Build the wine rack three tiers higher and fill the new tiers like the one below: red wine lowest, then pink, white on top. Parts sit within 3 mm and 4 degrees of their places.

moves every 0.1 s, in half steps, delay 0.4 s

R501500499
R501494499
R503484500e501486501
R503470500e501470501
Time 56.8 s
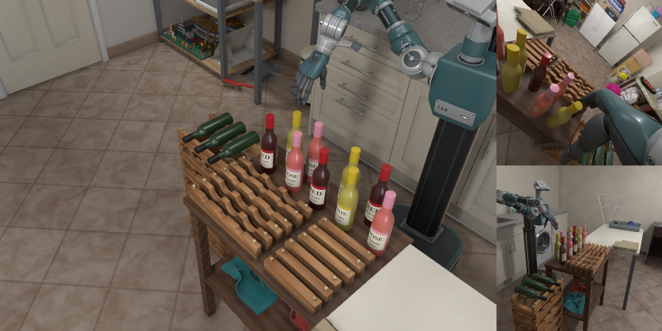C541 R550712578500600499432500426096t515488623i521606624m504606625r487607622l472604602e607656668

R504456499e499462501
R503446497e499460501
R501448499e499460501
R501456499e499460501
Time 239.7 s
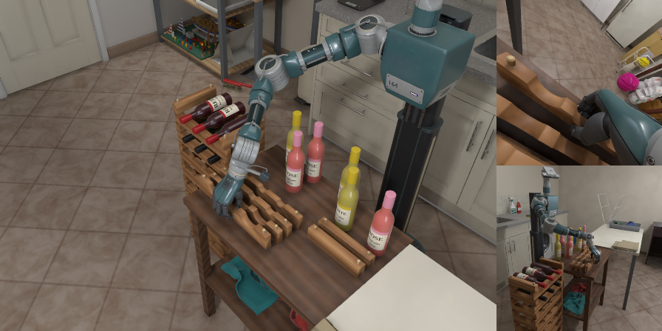C541 R483773503513599511426517435017t517533625i523565625m504565625r487569621l472571609e517700591

R502444592500502500500
R500464602
R502478606
R500488610e526470596
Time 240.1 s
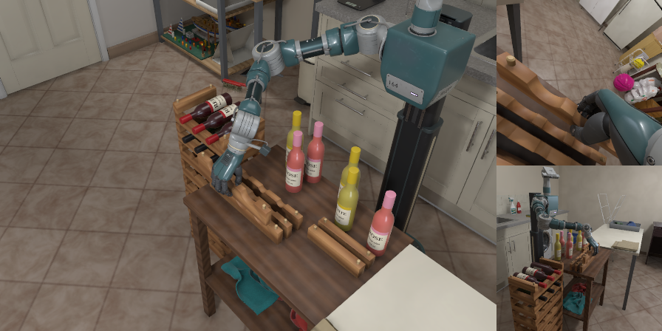C541 R483753511513599510426517435017t517533625i523566625m504565625r487569621l472571609e514691601

R500494610500502500500e533468595
R500498610e537468588
R502500609
R502498609
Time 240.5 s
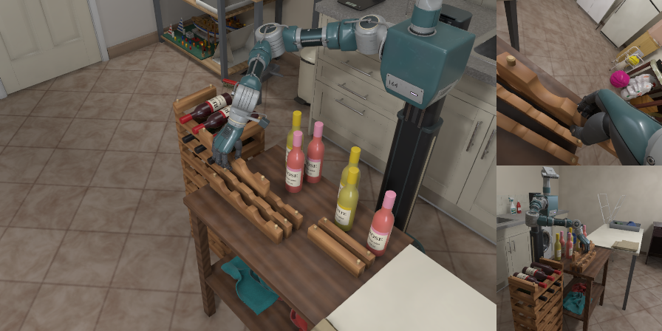C541 R483746534513599510425516436017t517533625i523566625m504565625r487569621l472571609e517685622

R500498610
R500496610
R500496610500498500500
R502498609
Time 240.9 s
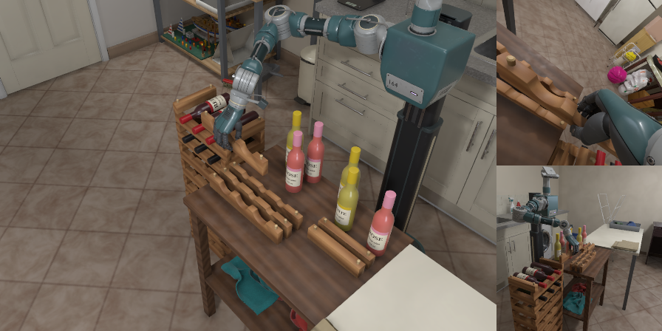C541 R483746558513599510425516436017t517533625i523566625m504565625r487569621l472571609e525678642

R502498609
R500498610500498500500
R500498610
R500498610500498500500
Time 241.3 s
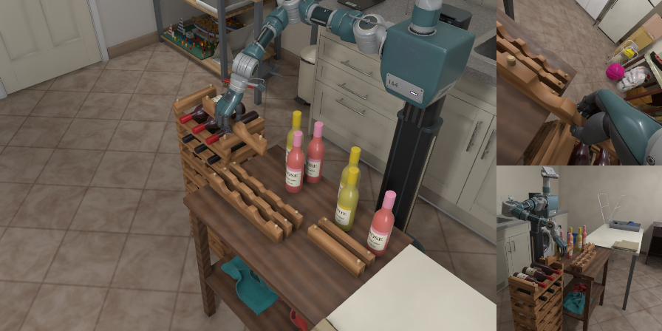C541 R482746582512599510425516435017t517533625i523566625m504565625r487569621l472571609e537670657

R502498609e548480528
R500498607501496501500
R500498605
R500500593
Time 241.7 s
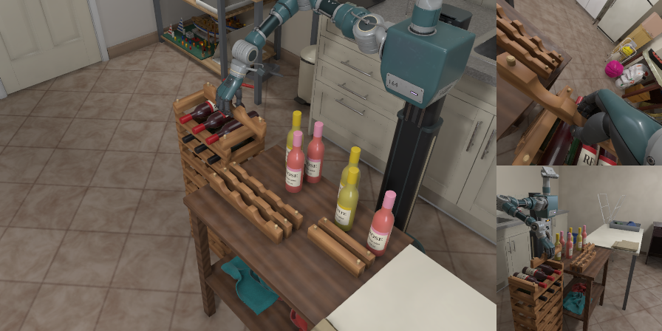C541 R482746606512599510426515435017t517533625i523566625m504565625r487569621l472571609e549661666

R502504575500498500500
R502512547
R500518523
R500514506
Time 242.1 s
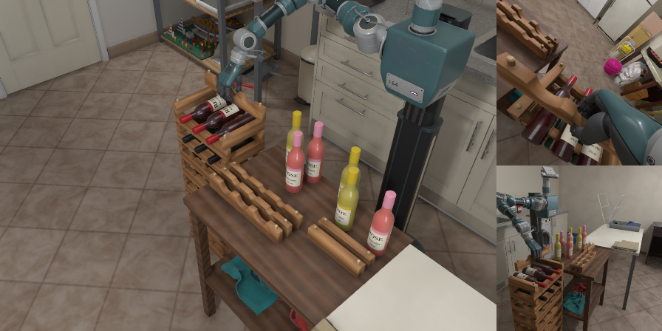C541 R481747629511599510427515433017t517533625i523566625m504565625r487569621l472571609e558657671

R503504500
hold
hold
hold
